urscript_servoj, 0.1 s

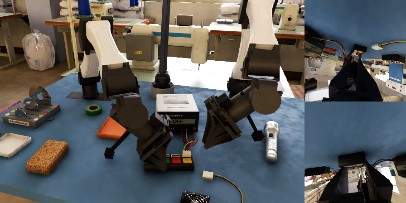R joints 32 48 68 42 48 -59, 461 52 813, -12 72 -68, -99 -16 0, 47. L joints 4 17 106 41 40 -65, 428 169 863, 12 -77 -62, 98 20 -6, 20. Camera 1006 108 1255, -89 -13 -43, -15 99 0
servoj([0.5576, 0.8327, 1.1882, 0.7319, 0.8323, -1.0272]) # right
rq_move(94) # right
servoj([0.0718, 0.2961, 1.8529, 0.7136, 0.7010, -1.1329]) # left
rq_move(187) # left

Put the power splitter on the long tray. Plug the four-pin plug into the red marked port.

servoj([0.5577, 0.8345, 1.1844, 0.7343, 0.8326, -1.0258]) # right
rq_move(128) # right
servoj([0.1177, 0.3087, 1.8887, 0.6075, 0.7087, -1.1087]) # left
